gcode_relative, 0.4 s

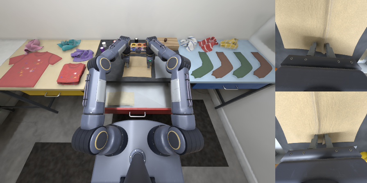R 670 -98 813, 0 0 -100, 100 0 0, 24. L 675 91 813, 0 0 -100, -100 1 0, 32. Base. Head 0 60. Camera 40 0 1427, 50 0 -87, 0 -100 0

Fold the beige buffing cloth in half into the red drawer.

T1 G91 G1 X0.0 Y0.2 Z0.0 A0.0 B0.0 C0.0 S27.6
T2 G91 G1 X0.1 Y-0.3 Z0.0 A0.0 B0.0 C0.0 S26.6
